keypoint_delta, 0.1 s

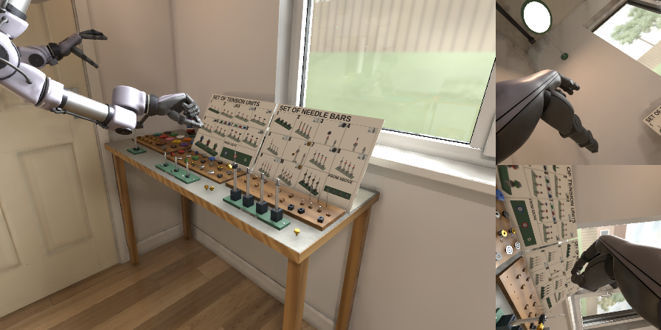R -155 200 898, 82 56 -14, 41 -40 82, 0, tips 15 41 124, 21 52 125, 5 44 68, -12 41 60, -27 39 54. L -602 -15 1238, 70 37 61, -37 92 -13, 96, tips 15 12 123, 26 -105 124, 5 -106 125, -16 -106 122, -40 -102 103. Base. Camera 434, 0 35 94, 100 -1 0

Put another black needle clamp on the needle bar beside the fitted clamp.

R501500499499499500499499500t500503499i499498499m500500500r500500500l500500500 L501500499499500500499500501t500500500i500500500m500500500 B488453531
